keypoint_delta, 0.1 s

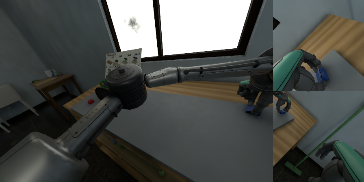R 482 123 -136, 0 100 0, 47 0 88, 54, tips 15 12 124, 24 81 126, 7 81 125, -10 40 66, -21 39 59. L 361 306 247, 0 100 0, -70 0 -72, 26, tips 15 -25 124, 24 -66 125, 6 -66 125, -10 -40 63, -21 -40 57. Base. Head 35 12. Camera 343, -12 50 86, 97 22 0

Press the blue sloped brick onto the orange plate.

R500500500498500496502500504t500500500i500500499m500500500r500500499l500500499 L494486502511499510490499490t502476492i498513496m500512495r500500498l501500499 B500500500
